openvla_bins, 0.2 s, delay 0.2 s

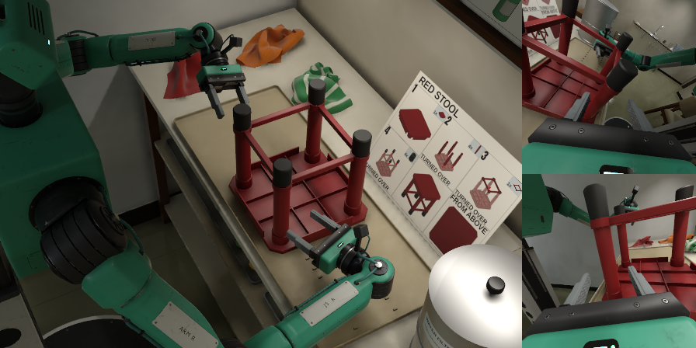R 97 117 1619, -72 -50 48, 69 -53 49, 71. L -66 -153 1740, 35 90 -28, -80 13 -58, 70. Base. Camera 1378, 0 -69 -73

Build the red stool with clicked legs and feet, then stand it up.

128 128 128 128 128 128 165 130 138 143 115 154 124 162 128 128 128
